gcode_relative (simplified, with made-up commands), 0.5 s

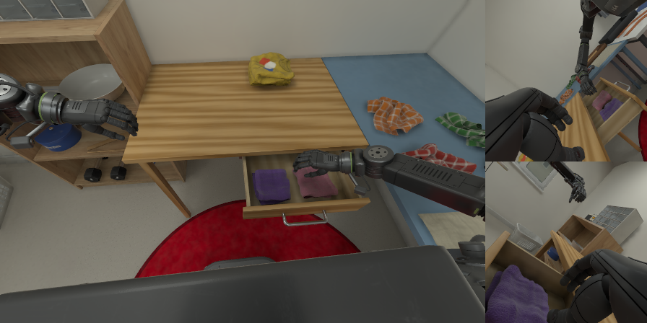R 401 -228 800, 16 44 -88, 31 82 47, 33, tips 13 16 105, 17 62 105, 3 62 105, -10 62 102, -23 64 92. L 451 245 982, 8 -43 -90, 5 90 -43, 31, tips 13 -18 104, 18 -61 105, 3 -61 105, -11 -61 102, -23 -63 91. Base. Head -6 57. Camera 122 -7 1332, 54 -5 -84, -10 -100 0

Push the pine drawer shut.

T1 G91 G1 X-8.8 Y0.9 Z8.9 A3.9 B-2.2 C-12.9 S33.2
T2 G91 G1 X0.0 Y0.0 Z0.0 A0.0 B0.0 C0.0 S30.4
